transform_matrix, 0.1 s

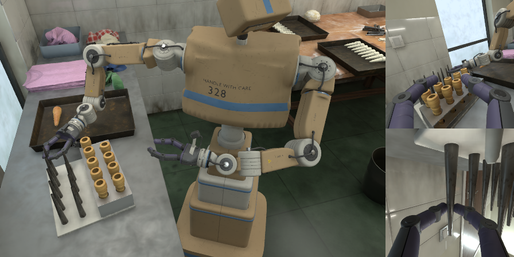R 413 -627 107, 98 -14 -15, 15 99 3, 7, tips 0 -11 146, 0 13 146. L 380 -215 223, -1 -100 9, -98 -1 -21, 37, tips 0 27 146, 0 -27 147. Base. Camera 1025 70 863, -75 -19 -63, -24 97 0
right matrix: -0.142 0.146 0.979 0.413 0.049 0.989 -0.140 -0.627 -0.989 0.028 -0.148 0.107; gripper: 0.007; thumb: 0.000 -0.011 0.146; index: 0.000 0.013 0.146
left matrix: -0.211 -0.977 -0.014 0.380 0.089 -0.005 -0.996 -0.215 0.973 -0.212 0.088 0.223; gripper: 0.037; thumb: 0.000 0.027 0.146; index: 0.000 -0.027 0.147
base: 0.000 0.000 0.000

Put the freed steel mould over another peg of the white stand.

right matrix: -0.145 0.147 0.978 0.413 0.049 0.989 -0.142 -0.627 -0.988 0.028 -0.151 0.106; gripper: 0.000; thumb: 0.000 -0.009 0.145; index: 0.000 0.011 0.145
left matrix: -0.332 -0.943 0.003 0.377 0.063 -0.025 -0.998 -0.215 0.941 -0.331 0.068 0.224
